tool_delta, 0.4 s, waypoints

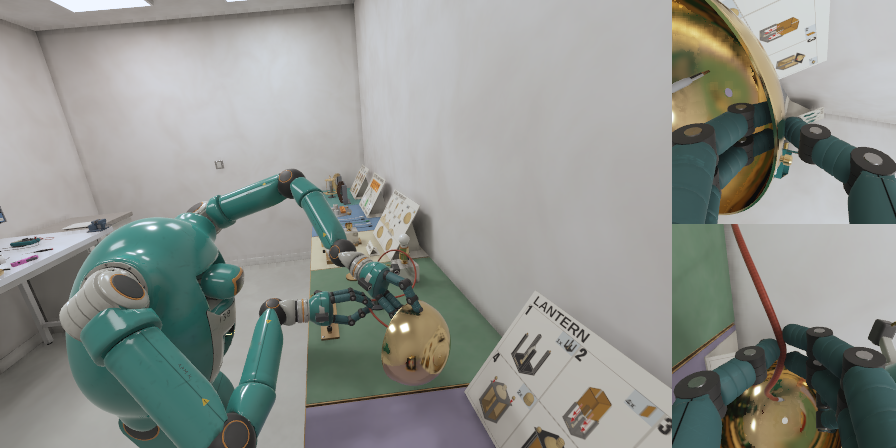R 35 444 680, 99 9 14, 9 -100 4, 1, tips 0 -11 147, 12 7 148, -12 7 148. L 131 375 545, 61 29 -74, 17 -96 -23, 0, tips 0 7 143, 12 -10 146, -12 -11 146. Base. Camera 643, -3 30 95, 100 10 0

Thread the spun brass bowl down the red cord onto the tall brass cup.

R500500500500500500499t500511495i500492497m500491497 L527502492502496501499t500493496i500507498m500505498
